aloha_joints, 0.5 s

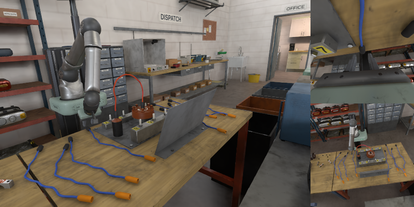R joints -9 45 -21 125 17 52 -18, 295 -43 53, -61 10 -78, -16 -99 -1, 35. Torso joints 590. Base. Camera 1250 -479 444, -66 69 -29, 73 68 -5
[-0.158, 0.793, -0.368, 2.185, 0.304, 0.915, -0.319, 0.32, 0.590, 0.000, 0.000, 0.000]

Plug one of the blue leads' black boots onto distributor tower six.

[-0.135, 0.869, -0.331, 2.199, 0.338, 0.818, -0.340, 0.32, 0.590, 0.000, 0.000, 0.000]
